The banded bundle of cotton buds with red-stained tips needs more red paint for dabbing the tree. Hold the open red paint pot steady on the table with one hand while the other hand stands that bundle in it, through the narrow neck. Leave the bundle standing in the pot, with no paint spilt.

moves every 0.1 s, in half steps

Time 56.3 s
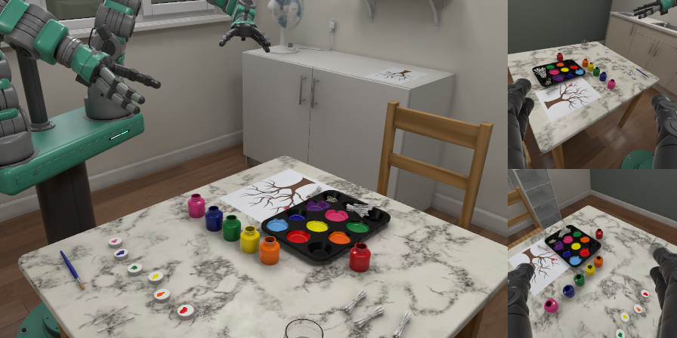C525 R446567480587549495495499400126t500425646i512574647m488574647e328508495 L495572637503532405401492494126t500575645i512426647m488426647e435524710

hold
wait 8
R502502500 L502502498500500502500t500499500i500501500m500501500
R512510497t500506500i500494500m500494500 L507508486506496508500t500494500i500506500m500506500
R526522493500498498500t500512500i500489500m500489500 L513518473511492519500t500488500i500512500m500512500
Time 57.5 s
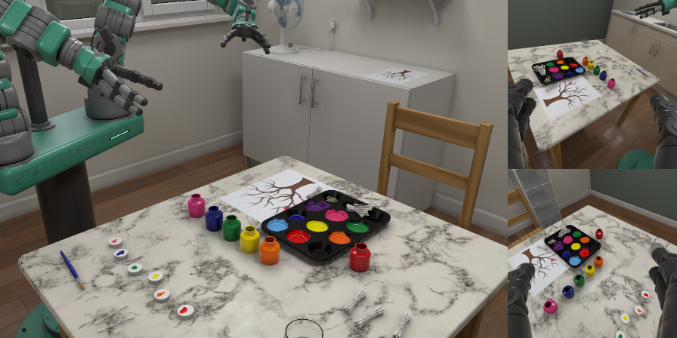C525 R448569479587549495495499400125t500428646i512570647m488570647e329509494 L496573635503534406401488492124t500571646i512430647m488430647e436524709

R543536488502496496500i500489500m500489500 L522530455517488531500t500488500i500512500m500512500
R555546485502496496500t500510499i500490499m500490499 L531538441520484541500t500490500i500511500m500511500
R565552481502496494500t500507500i500489500m500489500 L535542434524478545500t500493500i500511500m500511500
R569558479500496494500t500506500i500489500m500489500 L537546430526474545500t500495500i500511500m500511500
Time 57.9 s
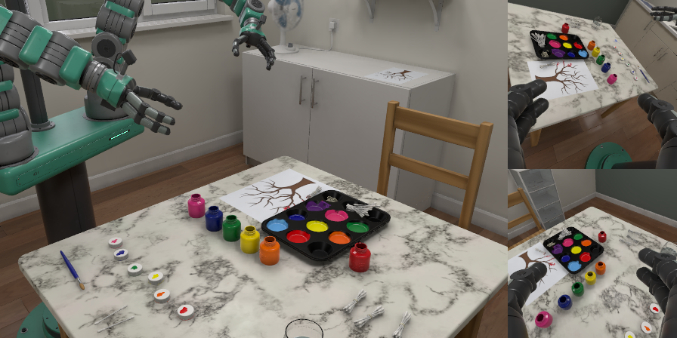C525 R460579476589546500499502400098t500441646i512556647m488556647e340519483 L502582623502549413411461476097t500559646i512444647m488444647e445517696

R571556479500496494500t500505500i500488500m500488500 L535546430526472545500t500495500i500511500m500511500
R569556481502496494500t500506500i500489500m500489500 L535546434526470541500t500494500i500510500m500510500
R555544483500498494500t500507500i500496500m500496500 L529536445522474533500t500493500i500504500m500504500
R541536488500500496500t500508500i500495500m500495500 L522526459517478523500t500492500i500504500m500504500
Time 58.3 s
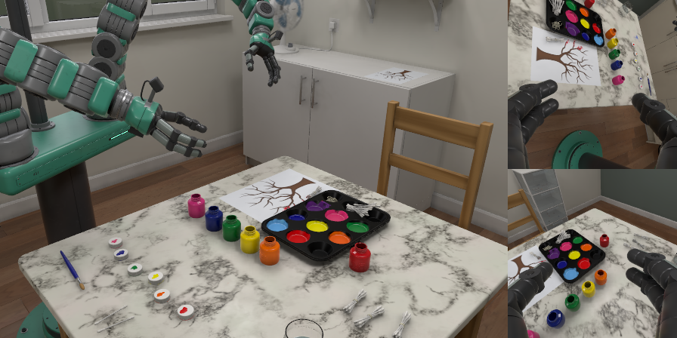C525 R473590473590544504503503400081t500448646i512546647m488546647e351534474 L509591610501563423432444453081t500552646i512454647m488454647e456512676

R535528490500500496500t500509500 L520522467513480519500t500497500i500501500m500501500
R535526490500498496500t500499500 L518522465511482519500i500504500m500504500
R536528492500498496500t500498500i500499500m500499500 L518522463513482519500t500500499i500501500m500501500
R537532490500498496500t500502500 L518524463515480519500t500496500
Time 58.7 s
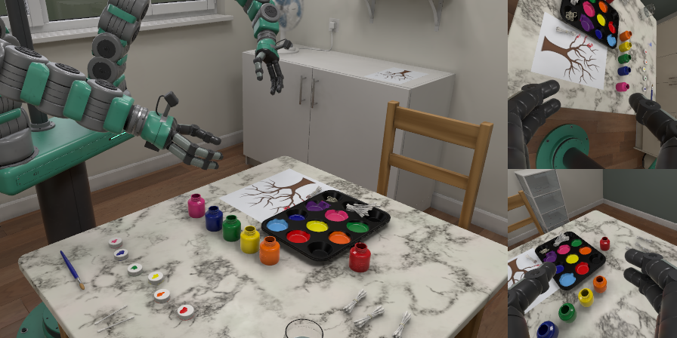C525 R481596470591541506505504400076t500450646i512543647m488543647e359542472 L513596603502571429448441439076t500549646i512456647m488456647e460511664

R539534488t500505500 L520524461515480519500t500496500i500502500m500502500
R543534488500498496500t500503500i500498500m500498500 L522528457515476521500t500497500i500499500m500499500
R555544487502498494500t500502500i500499500m500499500 L529538445519468525500t500498500i500502500m500502500
R565556479502498494500t500502500i500498500m500498500 L535544434525460529500t500501500i500499500m500499500
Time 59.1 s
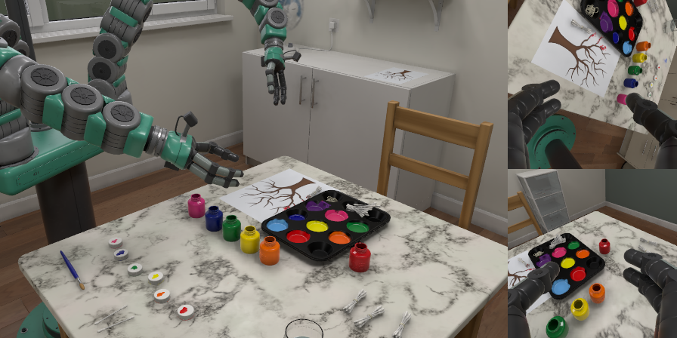C525 R492605467592538509507505400071t500454646i512542647m488542647e371547471 L519603592501580440473442423072t500546646i512457647m488457647e466511647

R571558483500496494500t500501500i500501500m500501500e590540504 L537546430527456529500t500499500
R569560479500496494500t500501500e594540504 L537546430525456527500
R569558481500498494500i500501500m500501500e594544508 L535548430525454523500
R567556479502498492500e589552514 L537546432525454521500
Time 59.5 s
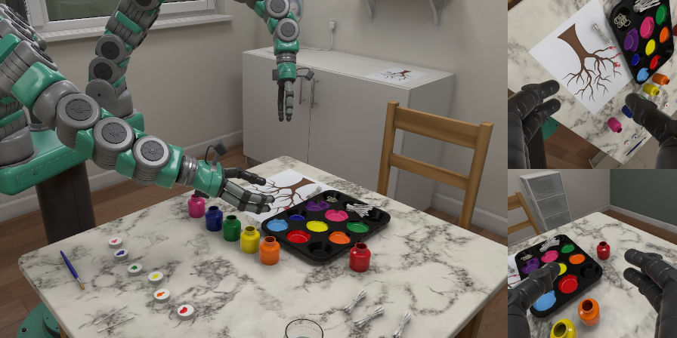C525 R507618464593535513511505401070t500456646i512543647m488543647e391555472 L527614578501590457511457410072t500545646i512456647m488456647e472518623

R565554483502498492500e585560518 L535544436523456517500
R563552483500498494500e583558516 L533544437521456515500
R563552483500498494500e582556508 L531544439521454513500
R563554487502498494500e580560502 L531548441521454513500
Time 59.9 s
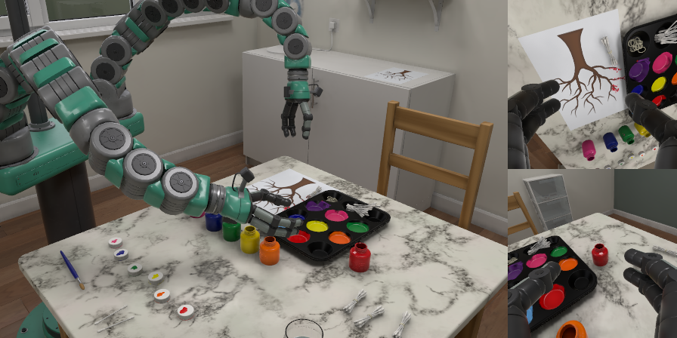C525 R521629460594530516515506401070t500456646i512543647m488543647e410567474 L534624565500597474545477414072t500545646i512456647m488456647e478530607

R565558487502498494500e574568503 L531554443522452511500e541572446
R564560493502498492500e570578503 L529562445522452509500e539570434
R552552494e554570507 L524556459520460505500e529560439
R530530499500500496500 L513538483512474501500
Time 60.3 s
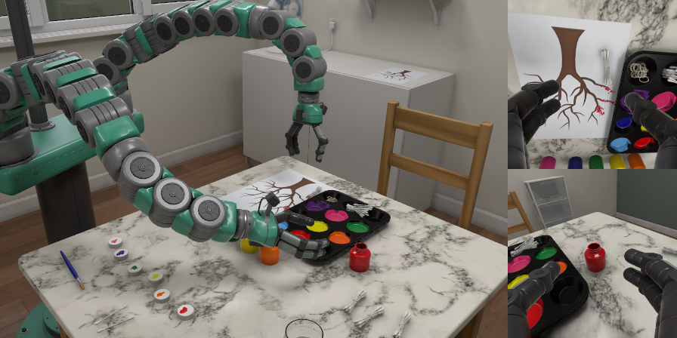C525 R533640459595527518517506402070t500456646i512543647m488543647e425582475 L539635555499599490570493429072t500545646i512456647m488456647e487546595

R514516503 L506522496506486498500
R510510502 L504514498504492498500
R510510500 L502516496504492500500
R510512500500500498500 L502516496504492500500
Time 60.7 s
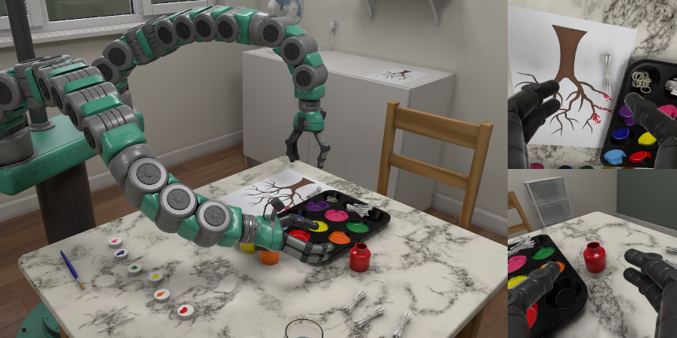C525 R536642459595526518517506402070t500456646i512543647m488543647e428586476 L540639554500600493575495434072t500545646i512456647m488456647e488550592

R510512500 L502516496504492500500
R510512500 L504518496504492500500e503508482
R510510502 L506516496504490500500e501504474
R512512503 L502516496504492500500e497502468
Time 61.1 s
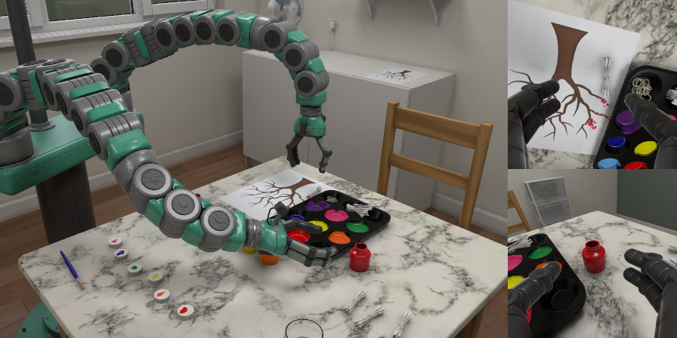C525 R538644459595525518517506402070t500456646i512543647m488543647e429590477 L541642554500600495579497439072t500545646i512456647m488456647e489552588

R512512503502498500500 L500518496504492500500e494508466
R512512503 L496522496506492500500e490516465
R510512500500500498500 L498524498506492500500e488524467
R510512500 L500522500506492498500e485528469
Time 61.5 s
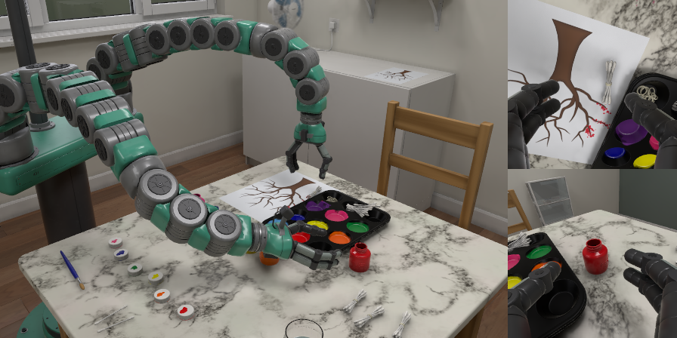C525 R540646460595525520519507402070t500456646i512543647m488543647e432594478 L540646553499600498582499443072t500545646i512456647m488456647e488555582

R508508500 L498514500504494498500e487520479
L498506500
hold
hold
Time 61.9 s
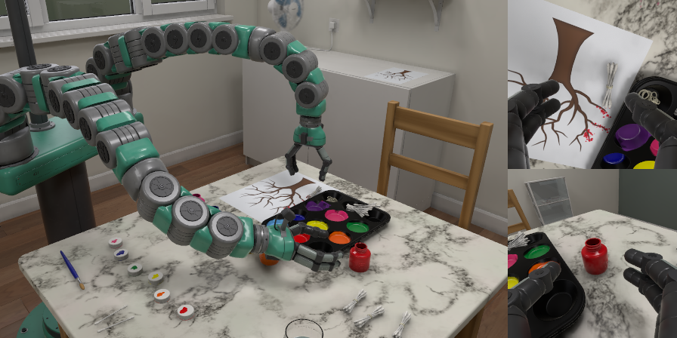C525 R541647460595524519518507402070t500456646i512543647m488543647e433595478 L540648553500600500584500445072t500545646i512456647m488456647e486558579

hold
hold
R516512501t500504500i500496500m500496500 L498518502500502500500
R532526501i500495500m500495500 L496534502
R542534504t500505500 L496542502500504500500
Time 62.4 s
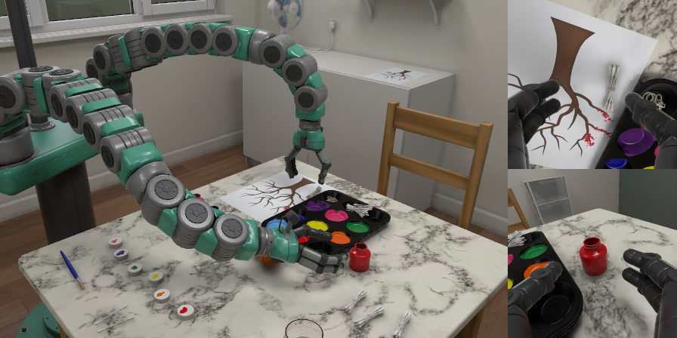C525 R543649460595525520518507402067t500457646i512541647m488541647e435600479 L540651553500600500583500445072t500545646i512456647m488456647e486559579

R548534506t500502500i500498500m500498500 L496540502
R548528510t500506499i500496499m500496499 L494532504
R544520508t500501500i500499500m500499500 L492522506
R538514508 L490512508
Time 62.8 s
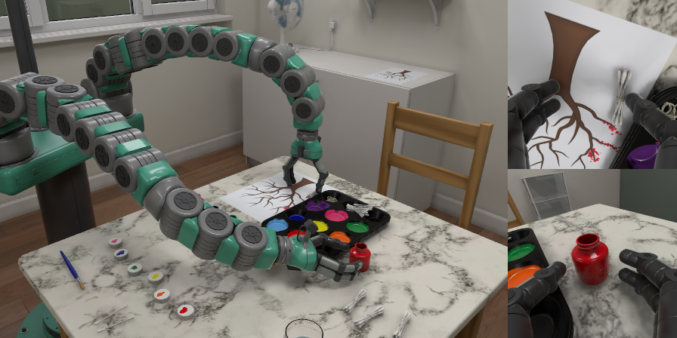C525 R553656462595525520519507402058t500462646i512537646m488537646e440612480 L539658554500600500582500443072t500545646i512456647m488456647e487562579

R532510507t500502500i500498500m500498500 L486506509
R520506505t500505500i500495500m500495500 L481502511
L483498511
Rt500505500i500495500m500495500 L483498511
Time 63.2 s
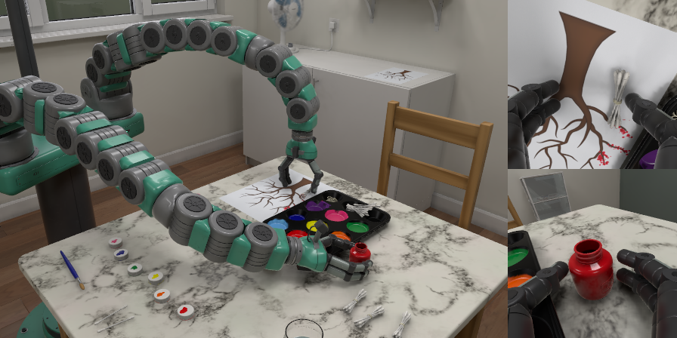C525 R559657463595525519518507402051t500466646i512534647m488534647e441618480 L535659557501600500583499443072t500545646i512456647m488456647e485559581

Rt500505500i500495500m500495500 L483500511t500498496i500502496m500502496
Rt500505500i500495500m500495500 Lt500493491i500508489m500508489
Rt500505500i500495500m500495500 L500496500t500489486i500512484m500512484
Rt500501500i500495500m500499500 L504494496t500488487i500511487m500511487
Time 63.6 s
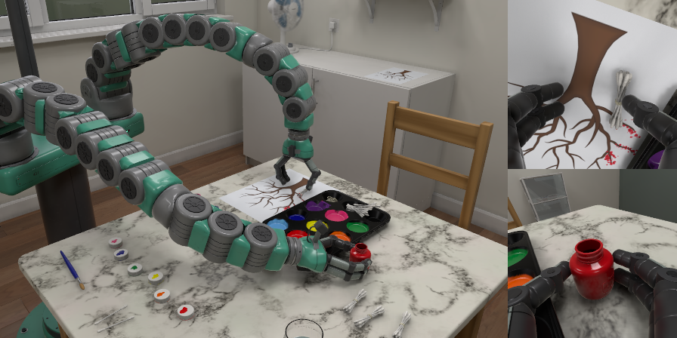C525 R559657463595524519518507402042t500470646i512529647m488530647e441618480 L533659558500600500582500443056t500538638i512465637m488465637e484557583

Rt500502500i500499500 L506494494t500491491i500510493m500510493
Rt500505498i500498499m500497499 L508494494t500495496i500510498m500510498
Rt500509498i500496499m500494499 L508496494t500498499i500511500m500511500
Rt500508498i500495499 L510498492t500497500i500505500m500505500
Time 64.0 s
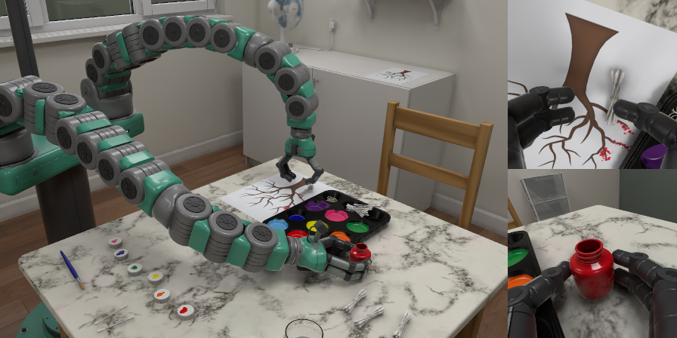C525 R559657463595524519518507402041t500471645i512529647m488530647e441618480 L535658557500600500583500444035t500529629i512477631m488477631e485558582

L510500490t500495501i500505500m500505500
L510500490t500493501
L510498490
L508498490t500496500
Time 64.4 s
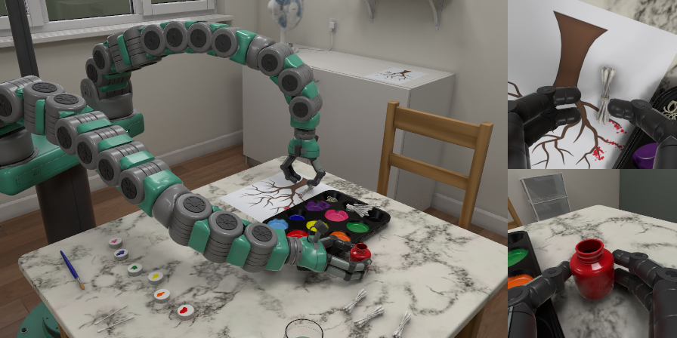C525 R559657463595524519518507402041t500471645i512528647m488530647e441618480 L537658555500600500582500443025t500523630i512481631m488481631e486560580

L508500492t500499499
L506500494i500502499m500502499
L506500496t500499500i500501500m500501500
L506500496t500499500
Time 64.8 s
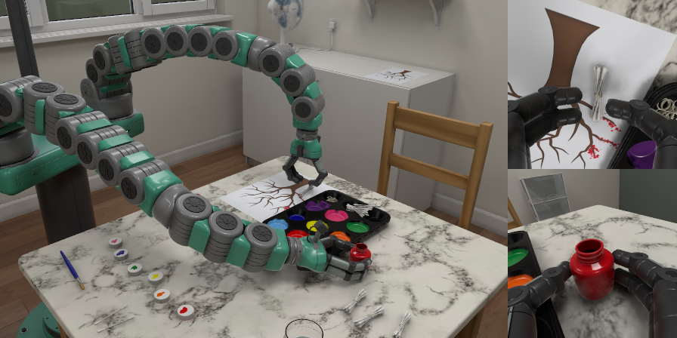C525 R559657463595524519518507402041t500471645i512528647m488530647e441618480 L538657553500600500582500443022t500522629i512482630m488482630e486562579

Lt500496499i500502499m500502499
L502502498t500498500i500499500m500499500
hold
Li500499501m500499501
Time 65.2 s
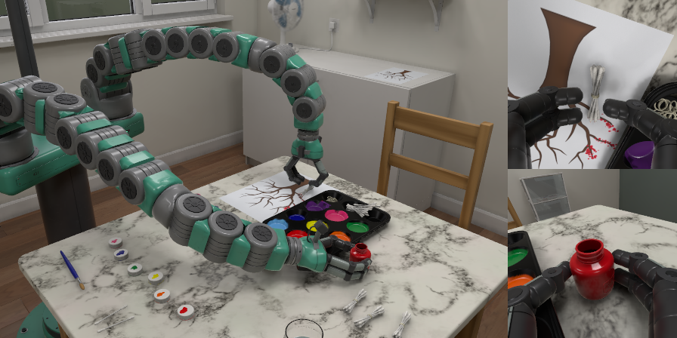C525 R559657463595524519518507402041t500471645i512528647m488530647e441618480 L539658553500600500582500443020t500519629i512482630m488482630e487563578

hold
L500502500
L502512498500502500500
L502524498
L502526498500502500500
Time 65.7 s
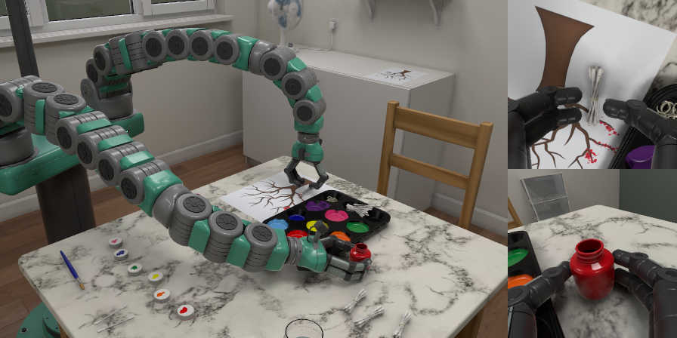C525 R559657463595524519518507402041t500471645i512528647m488530647e441618480 L539660553500600500582500443020t500519629i512482631m488482631e487565578

L500524498
L500518500
L500512500
hold
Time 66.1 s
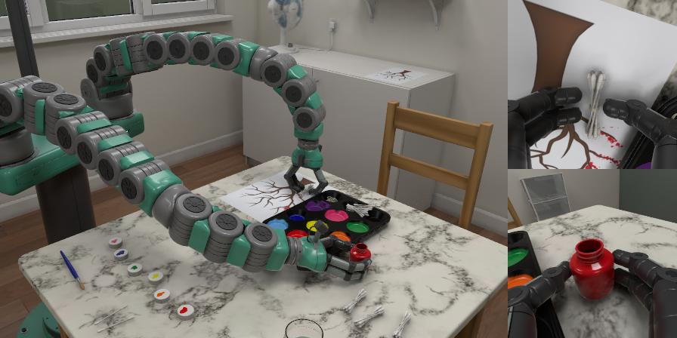C525 R559657463595524519518507402041t500471645i512528647m488530647e441618480 L539665553500600500582500442020t500519629i512482631m488482631e488568577

hold
hold
hold
L500504500
hold
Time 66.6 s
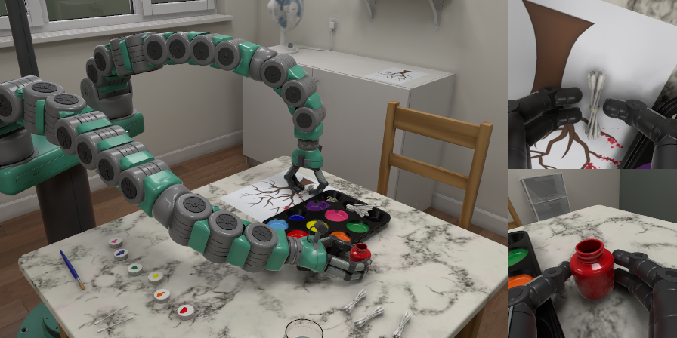C525 R559657463595524519518507402041t500471645i512528647m488530647e441618480 L539665552500600500582500442020t500519629i512482630m488482630e488568577

L500504500
hold
Li500499500
Lm500499500
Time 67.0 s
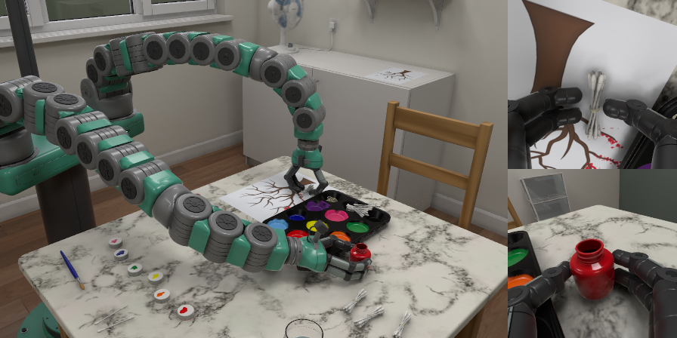C525 R559657463595524519518507402041t500471645i512528647m488530647e441618480 L539665552500600500582500442020t500519629i512482630m488482630e487568577

hold
L500500500
L500494500
Li500500501
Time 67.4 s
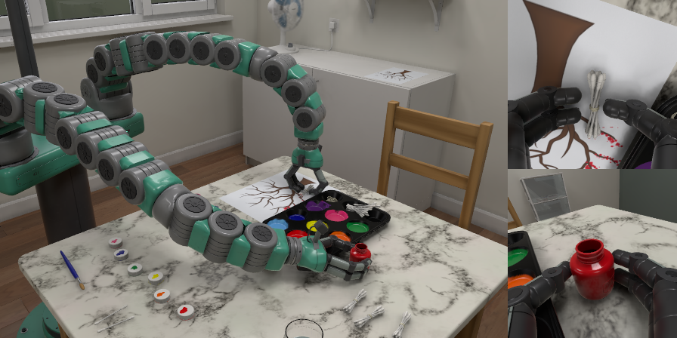C525 R559657463595524519518507402041t500471645i512528647m488530647e441618480 L539664552500600500582500442020t500519629i512482630m488482630e487568577

Lt500497500i500502500m500502500
Lt500495500i500505500m500505500
Li500505500
Lt500496500i500505500m500505500
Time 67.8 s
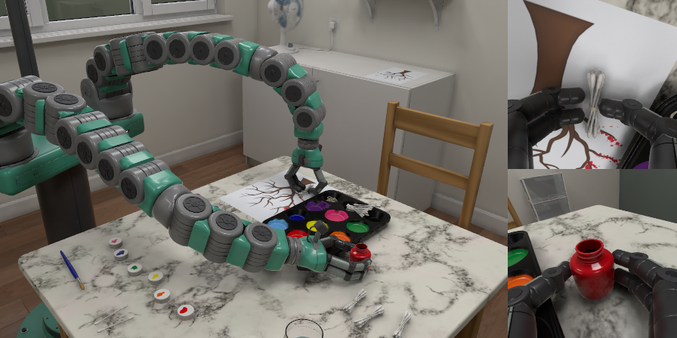C525 R559657463595524519518507402041t500471645i512528647m488530647e441618480 L539664552500600500582500442013t500515629i512485630m488485630e487568577

Lt500497500i500505500m500505500
Lt500497500i500505500m500505500
Lt500497500i500505500m500505500
Lt500501500i500502500m500502500
Lt500499499i500501499
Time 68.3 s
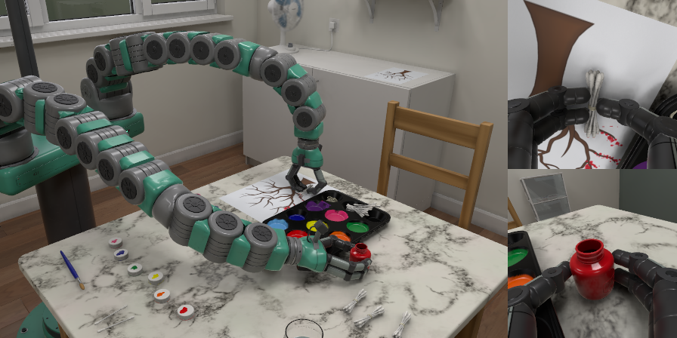C525 R559657463595524519518507402041t500471645i512528647m488530647e441618480 L539664552500600500582500442005t500513630i512490631m488490631e487567577

Lt500499498m500500499
Lt500497498i500502499m500502499
hold
L500498500
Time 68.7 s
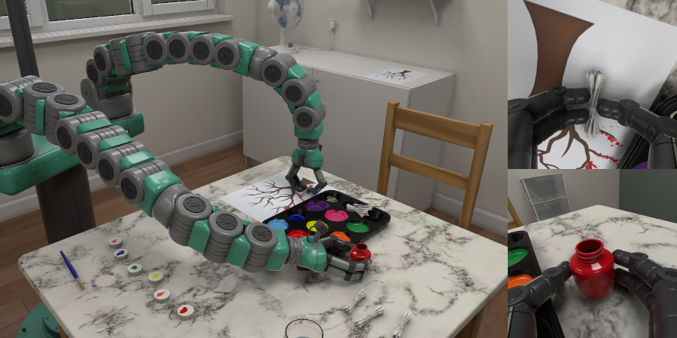C525 R559657463595524519518507402041t500471645i512528647m488530647e441618480 L539664552500600500582500442005t500513629i512490631m488490630e487568577

L500488500
L500476500
L502464494
L503458488
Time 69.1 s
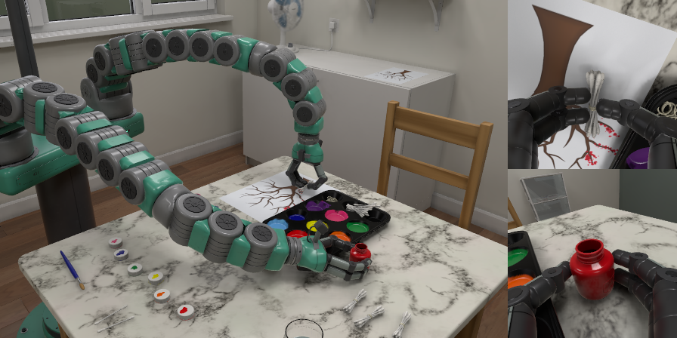C525 R559657463595524519518507402041t500471645i512528647m488530647e441618480 L540659552500600500582499442005t500513629i512490631m488490631e487564578

L503464486
L501472488
L500484494
hold
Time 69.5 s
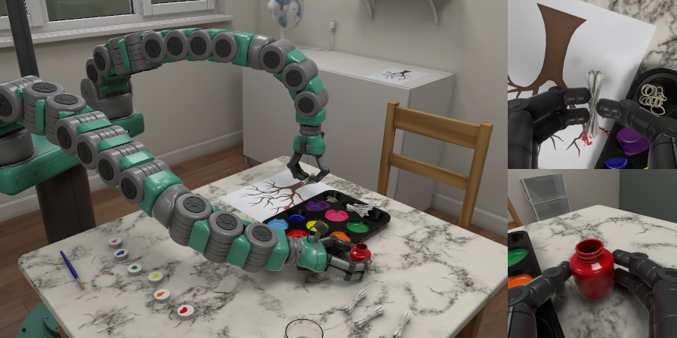C525 R559657463595524519518507402041t500471645i512528647m488530647e441618480 L540653550500600500582500442005t500513629i512490631m488490631e486562576

hold
hold
L502482490496506498500
L505462480492514494500
